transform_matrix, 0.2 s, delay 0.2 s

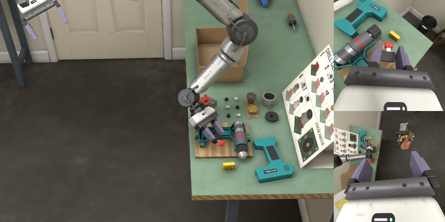R 410 -7 606, 26 57 -78, 65 -70 -30, 94. L 230 489 98, 44 75 -49, 84 -54 -7, 35. Base. Camera 1435 746 1453, -66 -25 -71, -32 95 -3
right matrix: 0.715 0.647 0.263 0.410 0.427 -0.703 0.569 -0.007 0.553 -0.295 -0.779 0.606; gripper: 0.094
left matrix: 0.319 0.839 0.441 0.230 0.379 -0.539 0.753 0.489 0.869 -0.073 -0.490 0.098; gripper: 0.035
base: 0.000 0.000 0.000

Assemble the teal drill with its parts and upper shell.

left matrix: 0.412 0.640 0.649 0.199 0.237 -0.763 0.602 0.495 0.880 -0.094 -0.466 0.100; gripper: 0.001
